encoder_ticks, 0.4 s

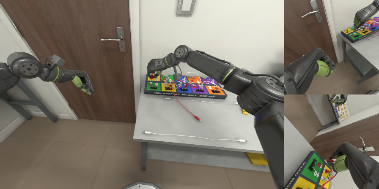R joints 93 18 -88 59 115 -48 -68, 653 5 119, 45 12 -88, -4 99 11, 0, tips 15 36 124, 16 57 125, 7 45 63, -10 43 56, -22 42 51. L joints 100 80 -88 113 95 -58 37, 461 286 143, -3 -39 -92, -100 9 0, 0, tips 14 -38 125, 18 -50 125, 7 -44 74, -10 -41 65, -22 -39 59. Torso joints 240. Base. Head 6 42. Camera 105 10 466, 74 7 -67, 10 -100 0
3109,2258,1043,2724,3358,1500,1278,0,15,36,124,16,57,125,7,45,63,-10,43,56,-22,42,51,3185,2958,1051,3337,3131,1391,2467,0,14,-38,125,18,-50,125,7,-44,74,-10,-41,65,-22,-39,59,240,0,0,2048,2113,2526

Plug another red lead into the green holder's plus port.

3050,2175,1091,2553,3358,1441,1027,0,16,50,119,18,43,120,7,45,62,-10,43,56,-21,42,51,3186,2957,1051,3338,3130,1391,2468,0,15,-42,124,17,-51,125,7,-44,73,-10,-41,65,-22,-39,59,240,0,0,2048,2113,2526
